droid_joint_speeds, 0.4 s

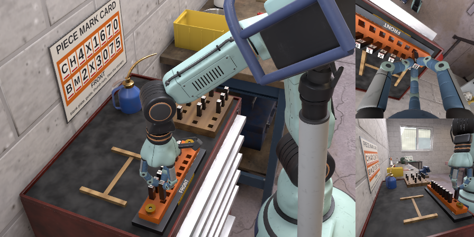R joints -33 -4 119 -4 58 -56, 291 193 124, 0 2 -100, -1 100 2, 10, tips 0 -11 146, 13 6 146, -13 6 146. Torso joints 266. Base. Camera -55 838 933, 32 -70 -64, -92 -40 -2

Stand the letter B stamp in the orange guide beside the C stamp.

[0.08, -0.01, 0.08, 0.11, -0.13, -0.18, 1.00, 0.000, 0.000, 0.000, 0.000, 0.000, 0.000, 0.000, 0.000, 0.000, 0.000, 0.000, 0.000, 0.000]
